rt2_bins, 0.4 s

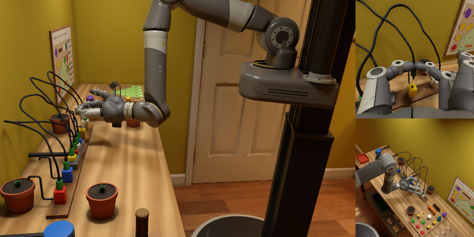R 709 165 134, 100 1 -5, 1 -100 0, 0, tips 0 -13 158, 30 108 169, 0 8 161, -30 107 170. Camera 190 1060 481, 17 -92 -35, -98 -20 6

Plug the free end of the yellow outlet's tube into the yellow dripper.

0 132 129 116 127 127 129 255 128 130 127 128 123 131 128 126 126 128 123 131
